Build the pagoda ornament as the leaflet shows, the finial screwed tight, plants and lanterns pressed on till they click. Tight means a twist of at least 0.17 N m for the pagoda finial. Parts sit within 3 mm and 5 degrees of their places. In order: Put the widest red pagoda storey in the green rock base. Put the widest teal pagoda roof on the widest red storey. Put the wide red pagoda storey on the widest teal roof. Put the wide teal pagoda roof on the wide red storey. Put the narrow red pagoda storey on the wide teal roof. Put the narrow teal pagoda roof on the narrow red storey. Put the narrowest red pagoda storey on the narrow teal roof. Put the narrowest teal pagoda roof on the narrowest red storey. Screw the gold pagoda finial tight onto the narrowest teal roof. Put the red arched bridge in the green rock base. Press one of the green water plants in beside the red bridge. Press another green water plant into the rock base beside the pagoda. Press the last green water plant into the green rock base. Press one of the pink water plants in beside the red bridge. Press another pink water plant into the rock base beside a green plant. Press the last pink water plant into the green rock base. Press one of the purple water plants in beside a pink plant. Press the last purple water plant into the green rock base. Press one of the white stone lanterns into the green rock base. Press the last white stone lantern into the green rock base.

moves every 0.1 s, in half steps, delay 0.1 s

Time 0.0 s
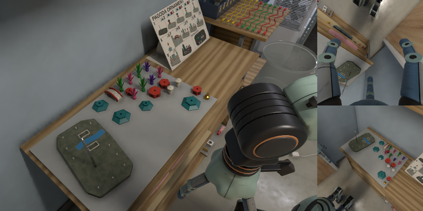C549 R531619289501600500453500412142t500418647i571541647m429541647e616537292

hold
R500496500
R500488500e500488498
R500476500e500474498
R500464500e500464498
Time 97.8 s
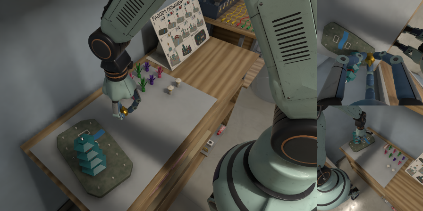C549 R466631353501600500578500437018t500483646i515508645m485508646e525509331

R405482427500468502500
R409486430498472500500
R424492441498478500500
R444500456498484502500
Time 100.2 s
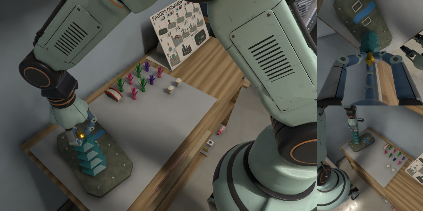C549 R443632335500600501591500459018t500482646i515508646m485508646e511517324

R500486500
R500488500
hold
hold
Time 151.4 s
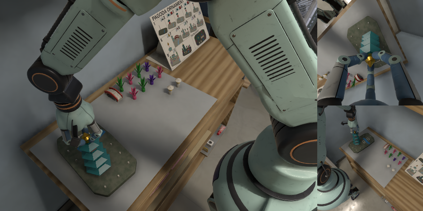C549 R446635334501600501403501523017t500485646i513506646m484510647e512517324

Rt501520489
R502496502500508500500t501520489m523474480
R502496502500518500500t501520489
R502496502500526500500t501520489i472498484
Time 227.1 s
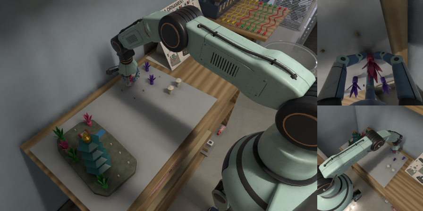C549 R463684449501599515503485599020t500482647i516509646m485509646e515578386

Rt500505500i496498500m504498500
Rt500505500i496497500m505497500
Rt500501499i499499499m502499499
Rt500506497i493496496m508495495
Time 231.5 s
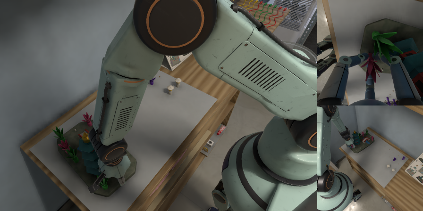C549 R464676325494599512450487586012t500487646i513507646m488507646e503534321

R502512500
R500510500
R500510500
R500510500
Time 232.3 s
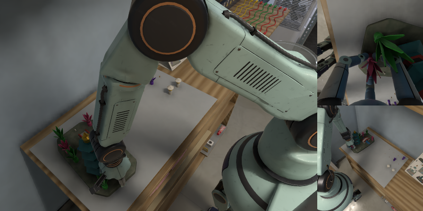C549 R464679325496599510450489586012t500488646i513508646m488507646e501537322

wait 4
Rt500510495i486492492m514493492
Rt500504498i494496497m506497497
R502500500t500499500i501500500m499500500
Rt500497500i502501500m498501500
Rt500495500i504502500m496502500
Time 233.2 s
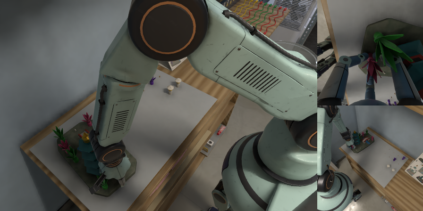C549 R464678325496599510450489586015t500486646i514509647m487508647e501536322

Rt500487501i510506500m489506500
Ri511506500m491505500
Ri506503500
Ri501501500
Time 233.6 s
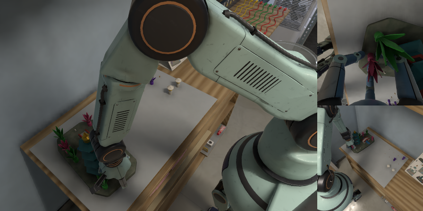C549 R465679325496599510450489586034t500475647i522513646m479512647e501536322

hold
hold
R500478500
R500452500
R498434500
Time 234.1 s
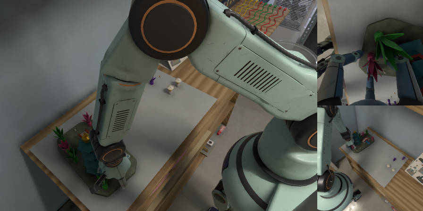C549 R465675325496599511450489586038t500473647i523513646m477514647e504533322

R500430500
R508442505
R519464514
R535482532
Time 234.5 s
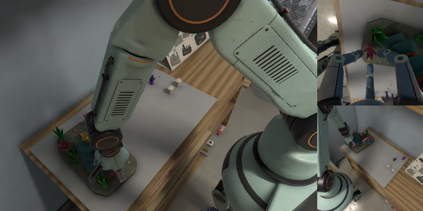C549 R465663326496599511450489586038t500473647i523514646m477514647e510525322

R553488548
R569492570
R575494585
R574496593
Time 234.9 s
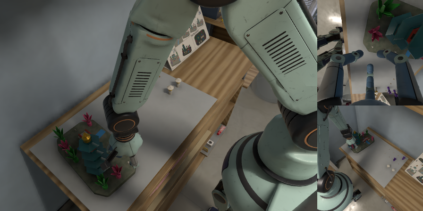C549 R476660336496599510450489586038t500473647i523514646m477514646e517519328

R570496600t500498500i502501500m498501500
R563498605502496500500
R556500611502494500500
R546500614502492500500
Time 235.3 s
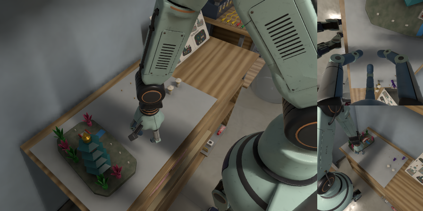C549 R492659358495599510449489585041t500471647i524514646m476514647e525516342

R540502617502490500500
R531502620502490500500
R523502623502490500500
R512504626502490500500
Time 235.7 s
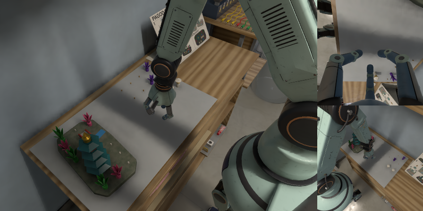C549 R501660382493599510443488581042t500471647i525515646m475515647e532517356

R504508625504488500500
R496508624504488500500
R489508621502490502500
R479510620502490502500
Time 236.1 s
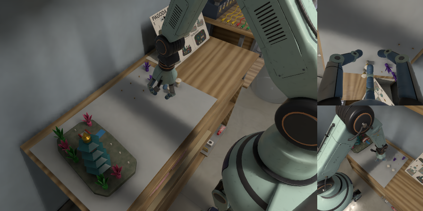C549 R503661410492599510436487576042t500471647i525515646m475515647e535523370

R471512618504490502500
R466514611504490502500
R463516599502492500500
R468518575502496500500
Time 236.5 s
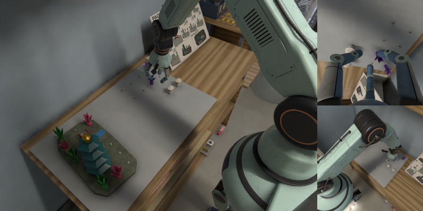C549 R497664436490599510431486571042t500471647i525515646m475515647e535536382

R472518553
R483516528
R493516509502498502500
R498512500
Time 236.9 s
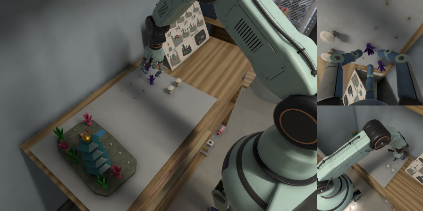C549 R491667448490599510430486570042t500471647i525515646m475515647e533547388

R500506498502500500500
hold
R500502500
hold
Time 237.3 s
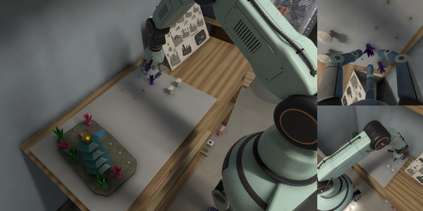C549 R491669448489599511429485569042t500471647i525515646m475515647e532548389

R500500500
hold
R498510500
R494524499
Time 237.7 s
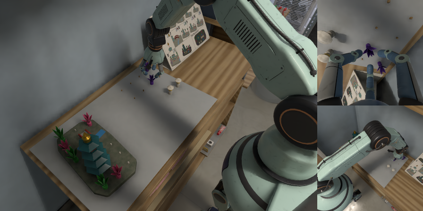C549 R491669448489599511429485569042t500471647i525515646m475515647e532548389

R494540501
R498552502t500504500i497498500m503498500
R502552500t500506500i496497500m504498500
R502542500t500506500m504498500
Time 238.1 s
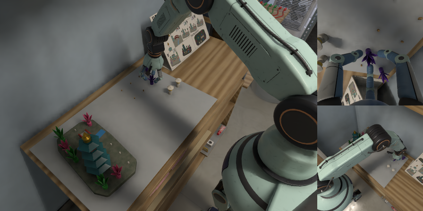C549 R490680449489599510429485569037t500474647i523513646m477513647e530556391

R500528500t500502500m502499500
R500514500t500504498i495497498m505497498
Rt500501500i498499500m502499500
Rt500504499i496498499m504498499
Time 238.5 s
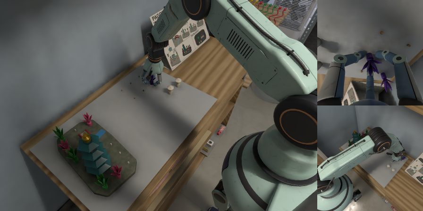C549 R490684449489599510429485569028t500478646i519511646m481511646e530559392

R500500498t500501501i500500501m500500501
Rt500504501i497498501m503498501
Rt500504501
Rt500505500i496498500m504497500
Rt500506500i495497500m505497500
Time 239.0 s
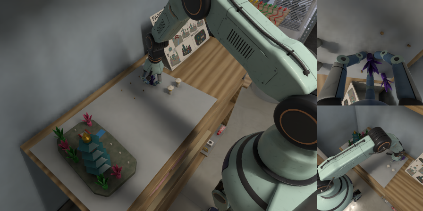C549 R490684448489599511429485569020t500483647i516509647m484509647e530559392

Rt500506500i495497500m505497500
Rt500501500i495497500m501500500
Rt500504498i497498498m504498498
Rt500509495i491495494m511494494
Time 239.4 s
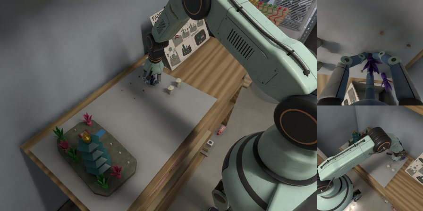C549 R490684448489599511429485569015t500486648i513507648m486508648e530558392

Rt500511494i488493492m514492492
hold
Rt500510495
R500480502500498500500m513492492
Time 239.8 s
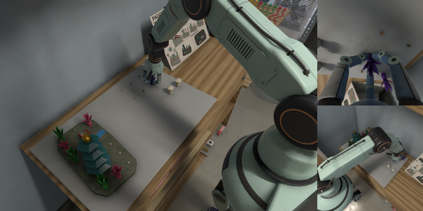C549 R490684448489599511429485569012t500487647i512507646m487508647e530559392

R498456500t500511495i488493493m514492492
R491432493500486498500i487493493m514491492
R480416482498470496500t500512494
R462414464499456494500t500513493i485492491m516490490
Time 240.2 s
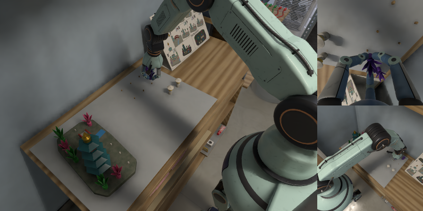C549 R489673447489599510423485563012t500487647i512507646m487508647e530552390

R444420446499444494500i484492491m517490490
R429432432497434494500
R420444423496424496500
R418462421496422496500
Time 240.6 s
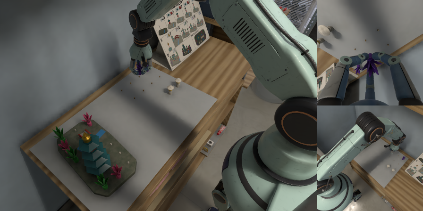C549 R476656434490599504403490522012t500488646i512507646m487508646e527541381

R416470418496420498500
R412480418496418500500
R413486416496418502500
R415494416496424502500
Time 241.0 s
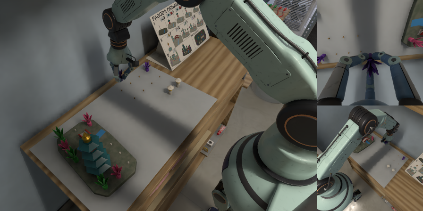C549 R457650416492600496408491462012t500488646i512507646m487508646e519541372

R413500414496430504500
R411508414495436506500
R411514414497444506500
R416524418498464504500
